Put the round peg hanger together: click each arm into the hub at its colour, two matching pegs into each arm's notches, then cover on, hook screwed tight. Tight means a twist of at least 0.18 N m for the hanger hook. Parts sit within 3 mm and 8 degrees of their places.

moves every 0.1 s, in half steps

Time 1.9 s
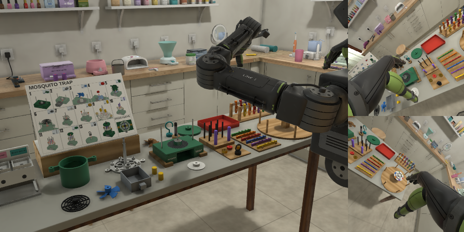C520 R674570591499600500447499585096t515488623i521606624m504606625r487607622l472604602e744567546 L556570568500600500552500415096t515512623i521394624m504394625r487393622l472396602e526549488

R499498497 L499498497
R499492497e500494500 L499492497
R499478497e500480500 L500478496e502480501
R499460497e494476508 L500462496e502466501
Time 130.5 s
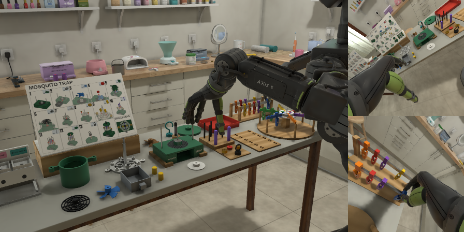C520 R636638710500600500449500586000t515536624i516559625m507544567r490540559l479539554e695556639 L521583465500600501556501417096t515512623i521394624m504394625r487393622l472396602e589555398

R500466500
R500436500m500500497r499501498l500501498
R499412496
R497408481
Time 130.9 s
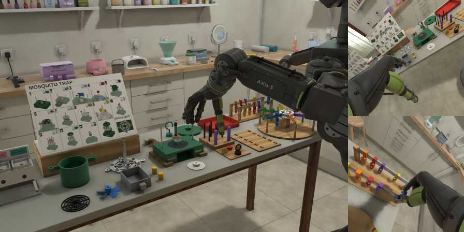C520 R636625710500600501449500586000t515536624i516559625m507544564r490542557l478541552e700554638 L521583465500600501556501417096t515512623i521394624m504394625r487393622l472396602e589555398

R492420461t502510497m500501499r500501499l500501499
R484440431
R477460400
R474480384499502499500
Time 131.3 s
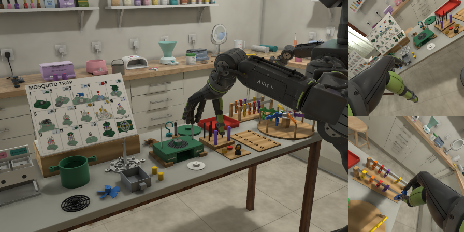C520 R633612696500600501449499586001t515536624i516559625m507545563r490542556l478541551e709554633 L521583465500600501556501417096t515512623i521394624m504394625r487393622l472396602e589555398

R473492379
R473500377
R473502377
R473502377497502500500
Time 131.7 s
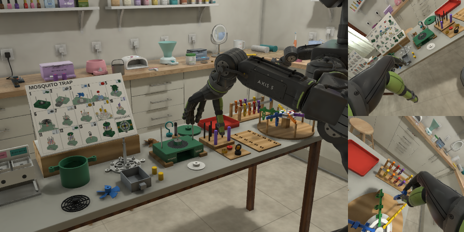C520 R627611670500600501450499587001t515536624i516559625m507545563r490542556l478541551e714555630 L521583465500600501556501417096t515512623i521394624m504394625r487393622l472396602e589555398

R474502378
R473508379
R474516384
R477532402
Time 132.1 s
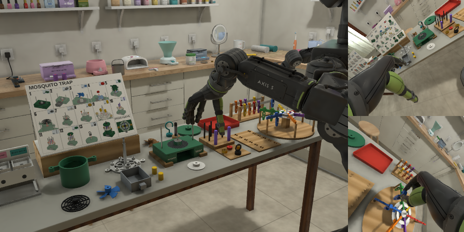C520 R622612644500600501451499587001t515536624i516559625m507545563r490542556l478541551e710554633 L521583464500600501556501417096t515512623i521394624m504394625r487393622l472396602e589555398

R483548427
R492566458e456498523 Le499500499
R499574484e464502516
R499560499e475504511
